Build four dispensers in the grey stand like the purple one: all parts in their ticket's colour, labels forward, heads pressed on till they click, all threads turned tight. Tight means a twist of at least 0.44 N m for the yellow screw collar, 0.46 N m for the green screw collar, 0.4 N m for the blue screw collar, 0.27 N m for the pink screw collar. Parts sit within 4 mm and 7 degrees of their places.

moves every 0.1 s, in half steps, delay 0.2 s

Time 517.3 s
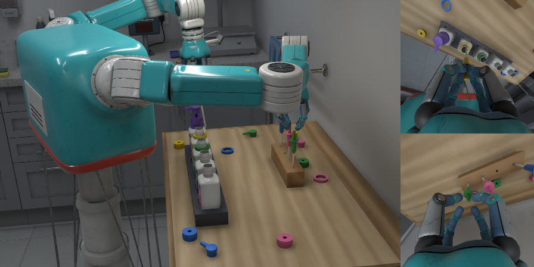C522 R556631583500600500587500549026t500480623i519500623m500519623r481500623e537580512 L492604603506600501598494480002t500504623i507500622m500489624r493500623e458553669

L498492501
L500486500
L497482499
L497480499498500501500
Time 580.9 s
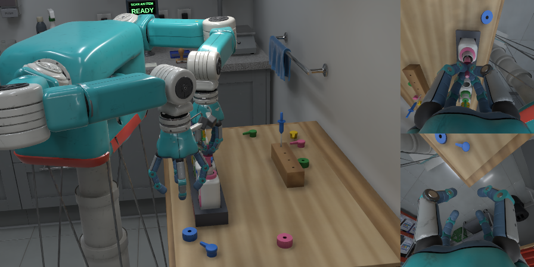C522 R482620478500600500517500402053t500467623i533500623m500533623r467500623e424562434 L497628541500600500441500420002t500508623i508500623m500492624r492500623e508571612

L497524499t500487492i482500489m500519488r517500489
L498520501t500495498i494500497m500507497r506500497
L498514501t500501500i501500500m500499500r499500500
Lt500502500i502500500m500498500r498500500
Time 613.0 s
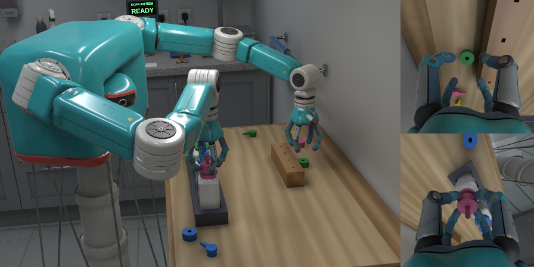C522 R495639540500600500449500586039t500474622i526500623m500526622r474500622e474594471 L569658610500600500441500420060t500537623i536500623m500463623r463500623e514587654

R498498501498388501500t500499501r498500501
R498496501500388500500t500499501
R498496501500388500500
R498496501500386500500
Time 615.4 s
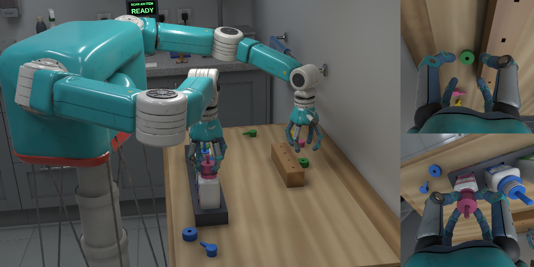C522 R495639541500600500575500566035t500477623i524500623m500525623r476500623e477578470 L569658610500600500441500420060t500537623i536500623m500463623r463500623e514587654

Rt500513494i482500492m500482492r518500491
R498498501500502500500
R498496501500520500500
R498496501500544500500r516500493
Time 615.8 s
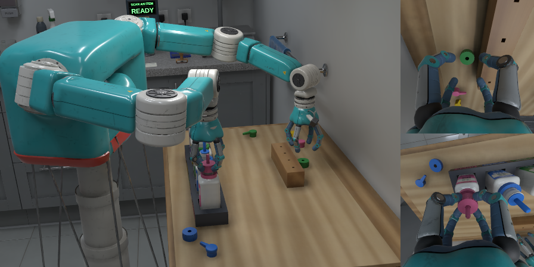C522 R495639540500600500572500569030t500479622i522500622m500522622r479500622e477578470 L569658610500600500441500420060t500537623i536500623m500463623r463500623e514587654

R498498501500574500500
R498498501500598500500
R498498501500610500500
R498496501502614499500
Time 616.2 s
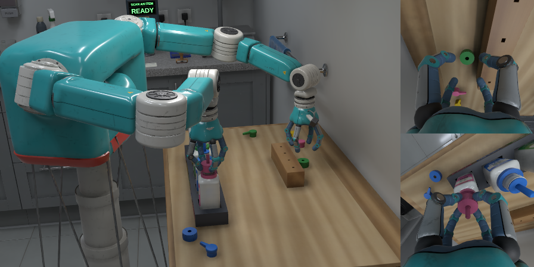C522 R495639540500600500597500525030t500479622i522500622m500522622r479500622e477580470 L569658610500600500441500420060t500537623i536500623m500463623r463500623e514587654

R498496501502614499500
R498498501500614500500
R498498501500614500500
R498498501500614500500
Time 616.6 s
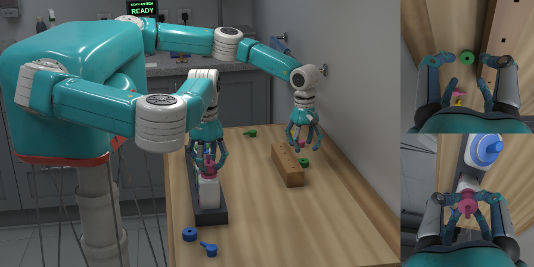C522 R495639541500600500577500437030t500479622i522500622m500522622r479500622e476582470 L569658610500600500441500420060t500537623i536500623m500463623r463500623e514587654

R497498499500614500500
R497498499500616500500t500512495i483500493m500483493r517500493
R498498501502616499500t500520489i472500484m500472484r528500484
R498498501502614499500t500527482i463500473m500463473r537500473
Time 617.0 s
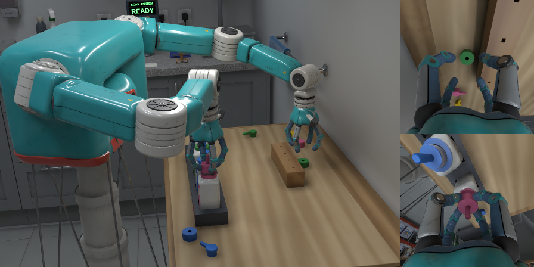C522 R495639540499600500514500401030t500479622i522500622m500522622r479500622e476584470 L569658610500600500441500420060t500537623i536500623m500463623r463500623e514587654

R498498501500614500500
R498496501500614500500m500463473
R498496501500588500500
R498496501500550500500t500526483
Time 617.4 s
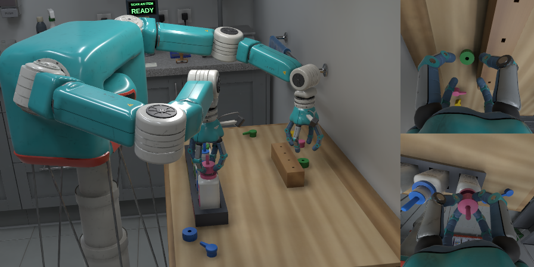C522 R495639540500600500436500424028t500480622i521500622m500522622r480500622e476587470 L569658610500600500441500420060t500537623i536500623m500463623r463500623e514587654

R498498501500532500500
R498498501499534498500
R498496501499538498500
R497496499500538500500
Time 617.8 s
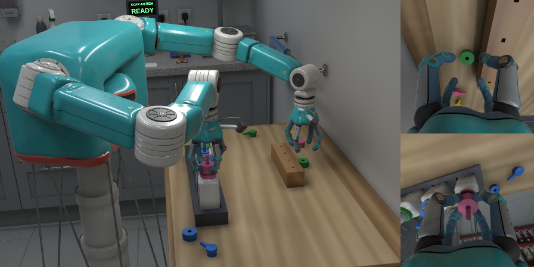C522 R495639541500600500414500448028t500480622i521500622m500522622r480500622e476588471 L569658610500600500441500420060t500537623i536500623m500463623r463500623e514587654

R497498499500538500500
R498496501500540500500t500529481i461500469m500460469r539500469
R498496501500540500500t500531477i458500463m500458463r542500463
R498498501500540500500t500532476i458500462m500457462
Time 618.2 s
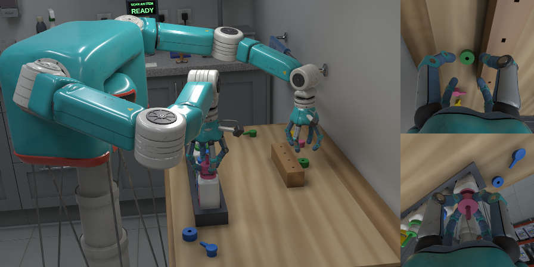C522 R495639541500600500403500475028t500480622i521500622m500522622r480500622e475589471 L569658610500600500441500420060t500537623i536500623m500463623r463500623e514587654

R498496501500540500500
R497496499499540498500
R497496499499532498500
R498496501500488500500
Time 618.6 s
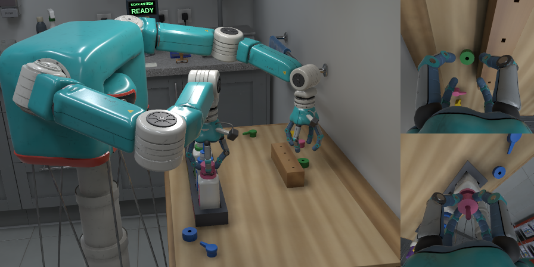C522 R496639540500600500400500506028t500481622i521500622m500522622r480500622e475590471 L569658610500600500441500420060t500537623i536500623m500463623r463500623e514587654

hold
hold
R498498501
hold
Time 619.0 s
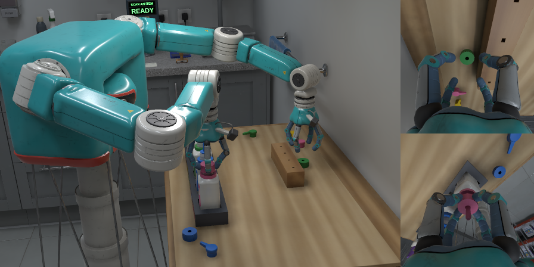C522 R496639541500600500400500498028t500481622i521500622m500522622r480500622e475590471 L569658610500600500441500420060t500537623i536500623m500463623r463500623e514587654

R498498501500494500500t500528481i461500470m500461470r538500470 L503498508
R498496501500484500500t500524485i466500476m500465476r534500477 L514502521
R498496501500480500500t500514493i479500489m500479489r521500489 L522512530
R498498501500488500500t500502499i497500499m500497499r503500499 L523526534
R497498499500496500500t500499500i501500500m500501500r499500500 L519536529
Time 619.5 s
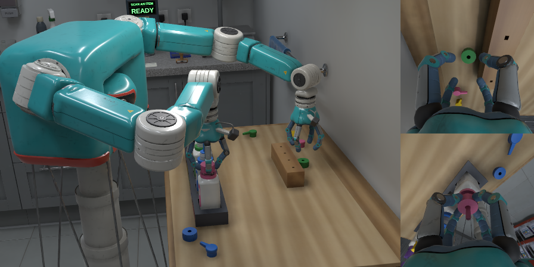C522 R496639541500600500401500488028t500480622i521500622m500522622r480500622e475590471 L572660614500600500441500420060t500537623i536500623m500463623r463500623e514588653

Rt500498500i502500500m500502500r498500500 L510540516
Rt500497500i502500500m500503500r497500500 L501532504
Rt500494500i506500500m500506500r494500500 L497520499
Rt500493500i507500500m500506500r493500500 L499508503
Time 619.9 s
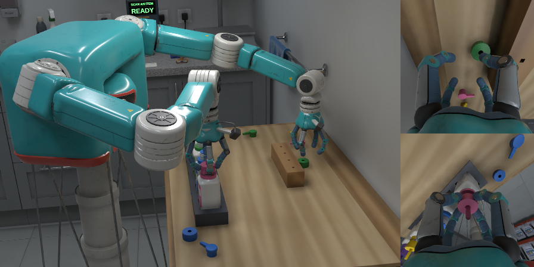C522 R496639540499600500401499487034t500478622i524500622m500524622r477500623e475590471 L575667617500600500440500420060t500537623i536500623m500463623r463500623e513593649

Rt500494501i505500501m500504501 L499502504
L503498509
Ri501500501m500501501 L505498515
L507498519
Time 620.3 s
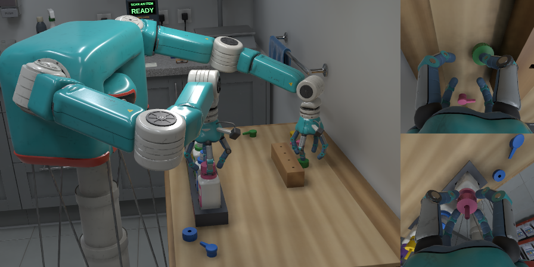C522 R495639540499600500401500487047t500470623i530500623m500530623r470500623e475590471 L575669618500600500440500420060t500537623i536500623m500463623r463500623e513594649

L508498523
L509498524
L510498526
L510498526
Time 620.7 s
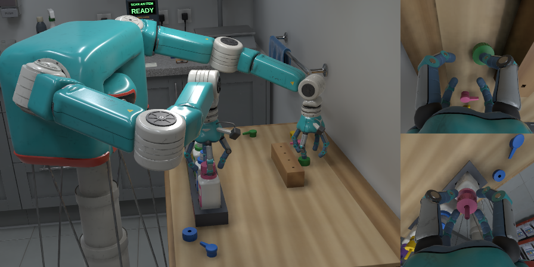C522 R495639540499600500401500487048t500470623i530500623m500531623r470500623e475590471 L577669622500600500440500420060t500537623i536500623m500463623r463500623e513594649

L506498523
L505498519
L505498513
L502492506
